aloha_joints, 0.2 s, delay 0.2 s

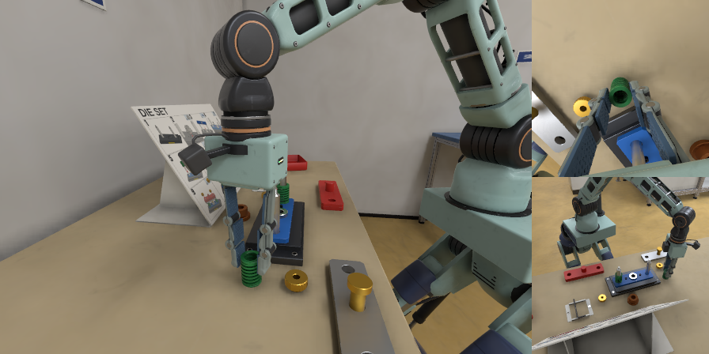R joints -9 35 10 83 -7 62 -40, 568 155 48, 0 0 -100, 88 -48 0, 31. Torso joints 253. Base. Camera 565 467 272, -7 -95 -30, -100 7 -1
[-0.159, 0.619, 0.183, 1.450, -0.123, 1.082, -0.700, 0.22, 0.253, 0.000, 0.000, 0.000]

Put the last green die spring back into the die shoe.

[-0.151, 0.581, 0.198, 1.410, -0.121, 1.160, -0.742, 0.00, 0.254, 0.000, 0.000, 0.000]
